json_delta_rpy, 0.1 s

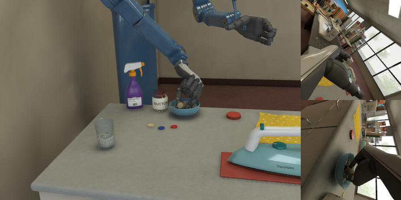R 638 -185 929, 30 -69 -66, 91 40 -1, 9, tips 21 45 176, 22 86 178, 10 64 89, -15 60 80, -31 60 72. L 771 64 1250, 54 -84 -6, -83 -55 6, 136, tips 21 15 175, 30 -148 177, 6 -149 178, -18 -150 173, -40 -147 146. Camera 1717 -979 1468, -81 47 -36, 52 85 -5

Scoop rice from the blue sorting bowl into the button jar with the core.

{"right": {"position": {"x": -0.4, "y": 1.0, "z": -1.7}, "rotation": {"roll": 2.6, "pitch": 1.3, "yaw": 0.1}, "grip": 0.00}, "left": {"position": {"x": -0.1, "y": 0.3, "z": 0.0}}}
